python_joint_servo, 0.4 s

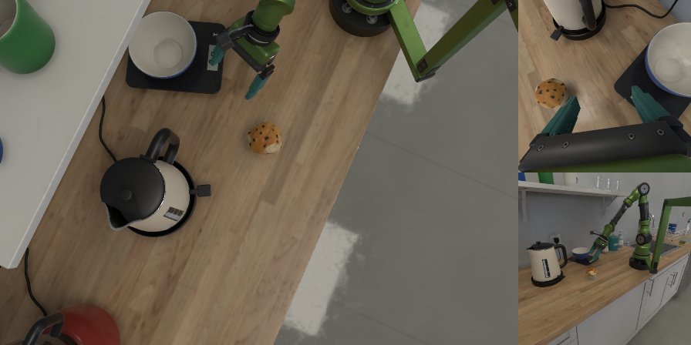R joints 44 7 55 140 35 4 129, 359 91 104, 50 23 -83, 41 -91 0, 94. Camera 429 404 1081, -5 -10 -99, -93 36 1
arm.servo_j([0.770, 0.127, 0.968, 2.451, 0.608, 0.074, 2.247])
arm.gripper.move(0.094)

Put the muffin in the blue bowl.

arm.servo_j([0.577, 0.127, 1.031, 2.447, 0.616, 0.078, 2.234])
